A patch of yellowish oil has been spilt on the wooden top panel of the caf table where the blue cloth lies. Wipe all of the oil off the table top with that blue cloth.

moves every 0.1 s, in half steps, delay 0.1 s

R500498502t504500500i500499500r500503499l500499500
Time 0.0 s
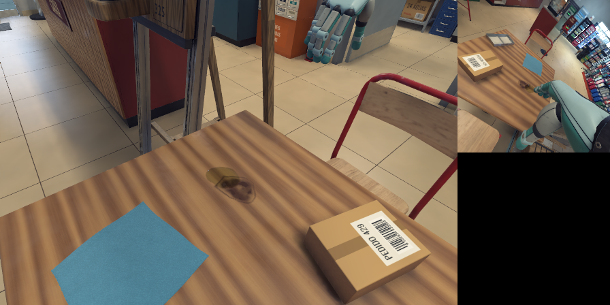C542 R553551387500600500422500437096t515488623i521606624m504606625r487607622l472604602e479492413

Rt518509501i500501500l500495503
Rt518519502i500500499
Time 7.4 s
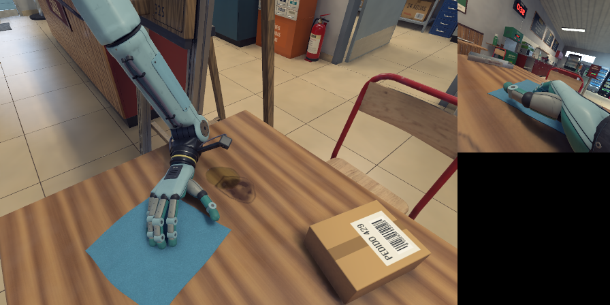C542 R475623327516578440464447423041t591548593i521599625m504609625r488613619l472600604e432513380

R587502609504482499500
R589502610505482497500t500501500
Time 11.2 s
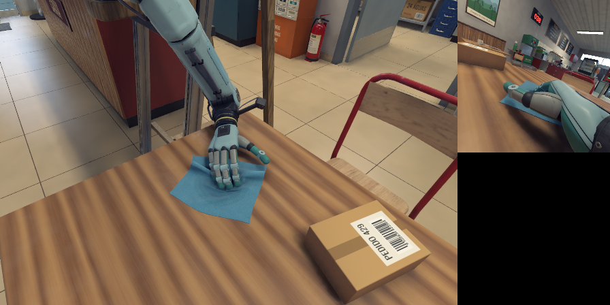C542 R504623364526579444477449417040t592549593i521598625m504609625r487612620l471599605e454515389

R512502573504500499500
R483502572
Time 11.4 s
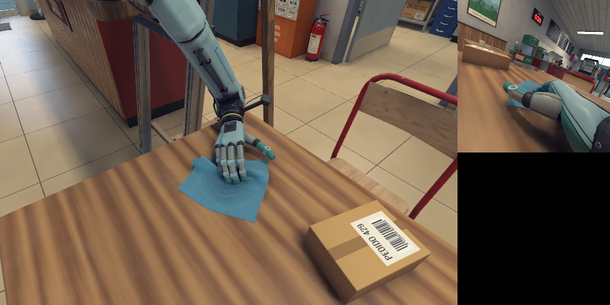C542 R507623369526579444477449417041t592548593i521599625m504610625r488613620l471600604e457517391

R456502557504502499500
R434502534504502499500t500501500
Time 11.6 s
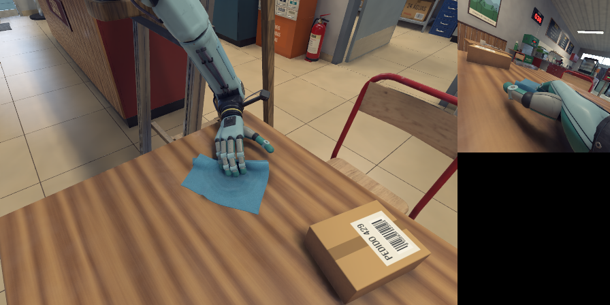C542 R506623375526579445477450417041t592548593i521598625m505610625r488612620l472600604e459517392

R428502501
R426502472
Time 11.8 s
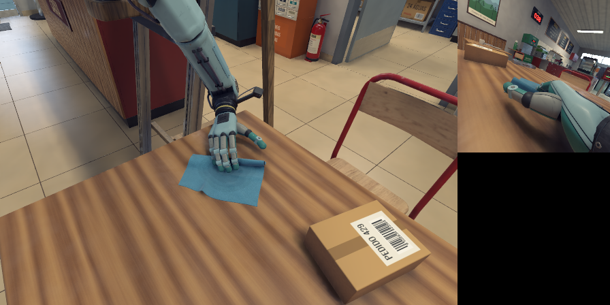C542 R500622377526580445477450416040t592548593i522598625m505609625r488612620l472600605e458517391

R432502441
R436504415502502499500
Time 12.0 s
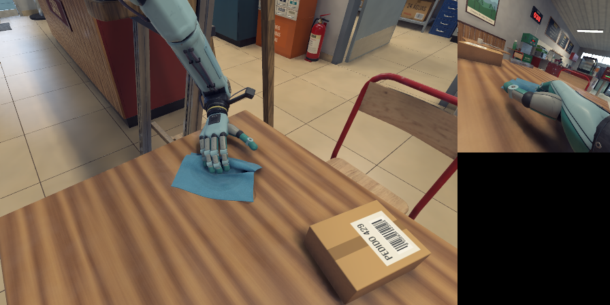C542 R495622374526580445477450416039t592548593i522597625m505608625r489611620l472599605e455516389

R437504395500506498500t500499500
R436504382500510500500
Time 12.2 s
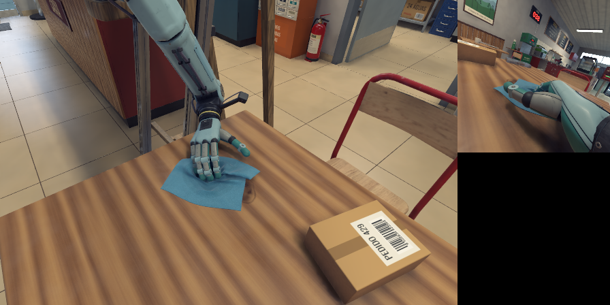C542 R490622367526580445476450417039t592548593i522597625m505608625r489611620l472599605e450514387

R437504376500514500500
R437504374500516500500
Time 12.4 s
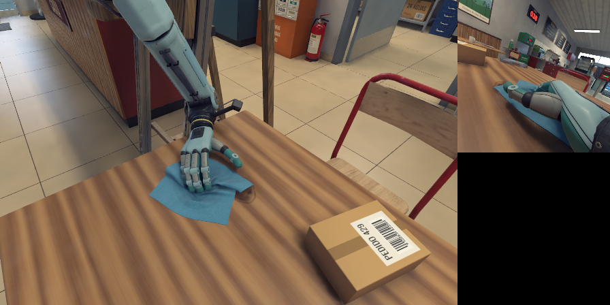C542 R485623357524579443474449418039t592548593i522597625m505608625r489611620l472599605e445513385

R438504372500518498500
R436506372500518498500t500501500
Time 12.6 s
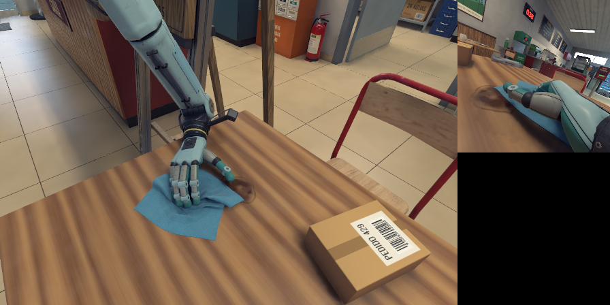C542 R480623347521579442470448420040t592548593i522597625m505608625r488611620l471599605e440512383

R437506374500516500500
R440506381500516500500
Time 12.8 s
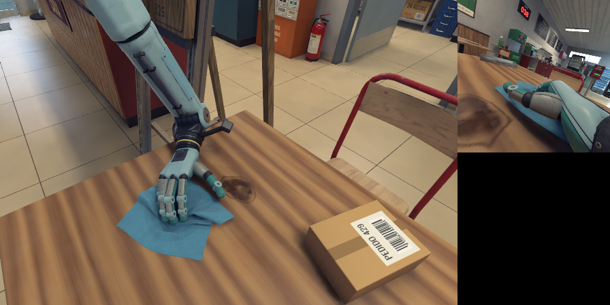C542 R475623336518578440466448422039t592548593i522597625m505608625r488611620l472599605e436511382

R445504392500514500500
R452504408502512499500
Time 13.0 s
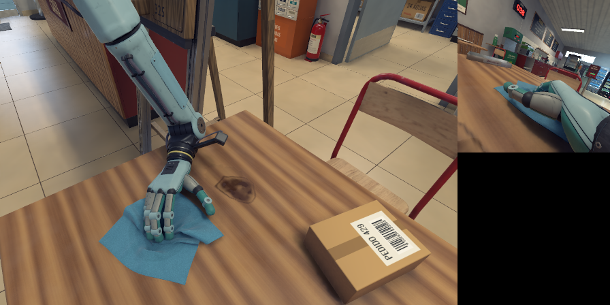C542 R470623326515578439463447424039t592548593i522597625m505608625r488611620l471599605e432512381

R462504427502510499500t500499500
R470504444502508499500
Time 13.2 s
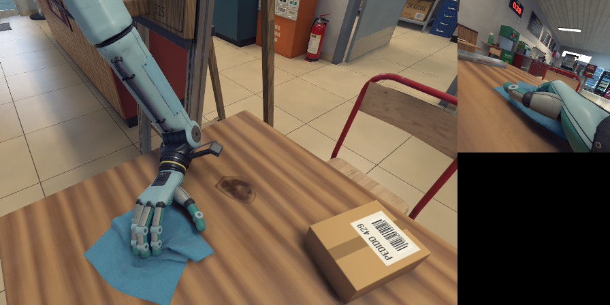C542 R466623318513577438461447425039t592549593i522597625m505608625r488611620l471599605e430513380

R482504465
R490504483
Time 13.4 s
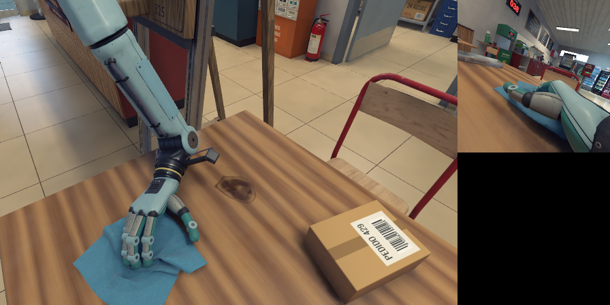C542 R464623314511577438459446426039t592548593i522597625m505608625r488611620l471599605e428513379

hold
Rt500501500
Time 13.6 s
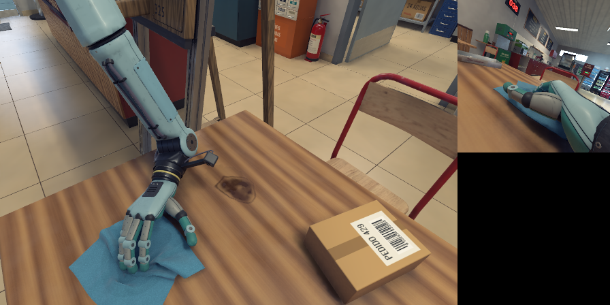C542 R463623312511577438459446426040t592548593i522597625m505608625r488611620l471599605e428514379

hold
hold
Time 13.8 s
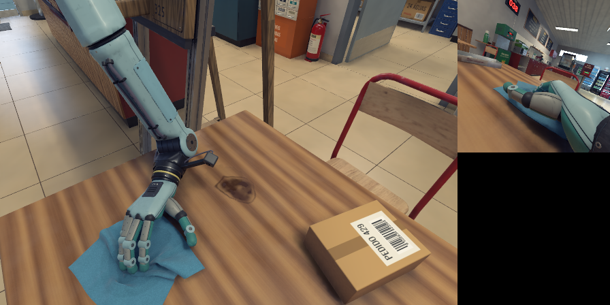C542 R463623312511577438459446426039t592548593i522597625m505608625r488611620l471599605e428514379

R498492500
R498478500t500499500
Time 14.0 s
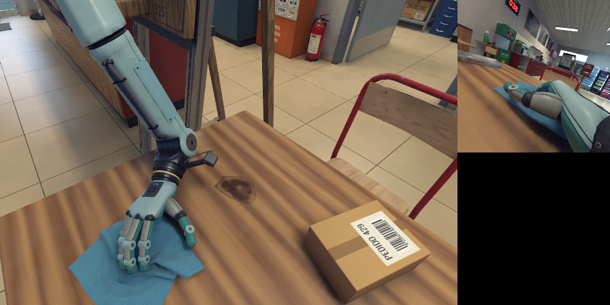C542 R463623312511577438459446426039t592548593i522597625m505608625r488611620l471599605e428514379

R498458500
R497440503
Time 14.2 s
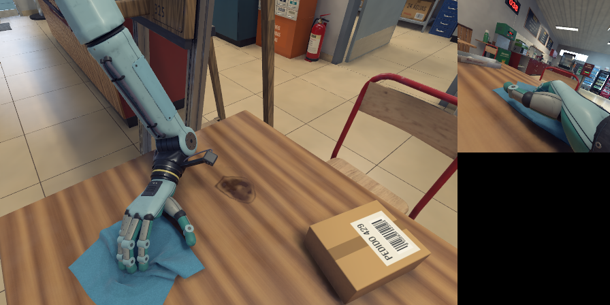C542 R463621312511578438459447426038t591548593i521596625m504607625r488610621l471599605e427513379

R495426511
R493418519t500501500
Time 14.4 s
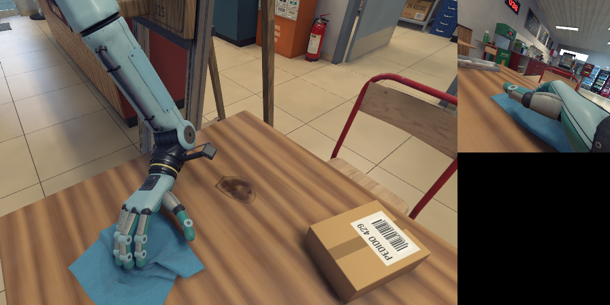C542 R463616312511578438458447426039t592548593i521596625m504606625r488610621l471599605e426508379

R490418535
R485424548
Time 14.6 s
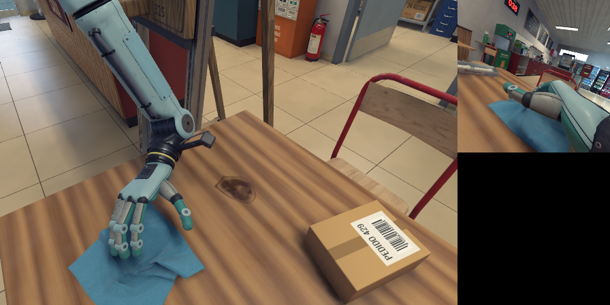C542 R462609314512578438458448426038t592548593i521596625m504606625r487610621l471599605e425502380

R481436555
R481448555t500499500
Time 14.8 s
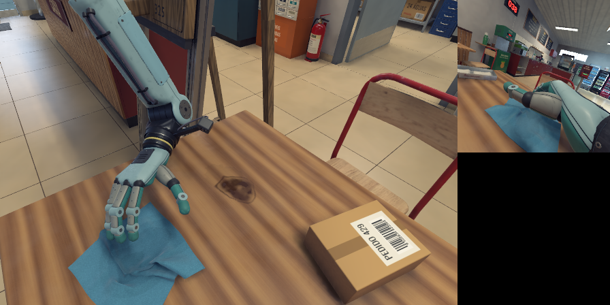C542 R461603318512578438458448426038t592548593i521596625m504606625r487610621l471599605e424495381

R485462548
R489470537
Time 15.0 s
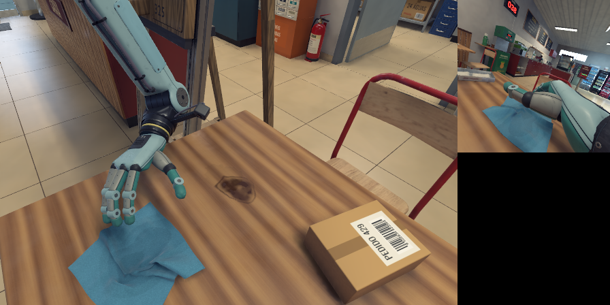C542 R459599323512578438458448426038t592548593i521596625m504606625r487610621l471599605e423490383

R493482523
Rt500501500
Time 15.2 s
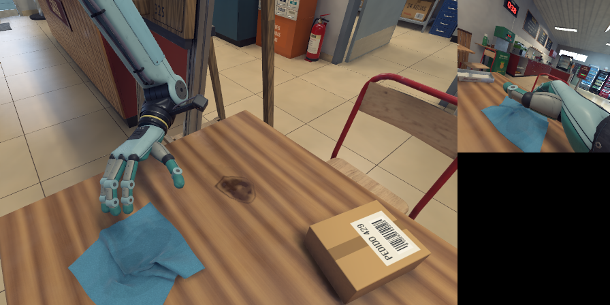C542 R458597325512578439458448426039t592548593i521596625m504606625r487610621l471599605e422487383

hold
hold
